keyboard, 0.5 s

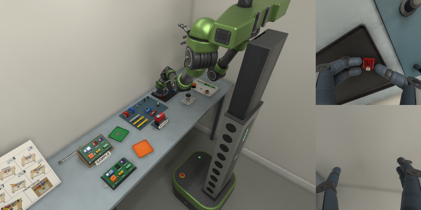R 183 614 1580, -57 21 79, -12 -98 17, 126, tips 0 -75 146, 12 74 147, -12 74 147. L 16 1059 1348, 2 100 0, -97 2 -25, 26, tips 0 22 129, 12 -21 130, -12 -21 130. Base. Camera 1077, -1 65 76, 100 1 0

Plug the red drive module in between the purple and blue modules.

L> d1 f9 z2
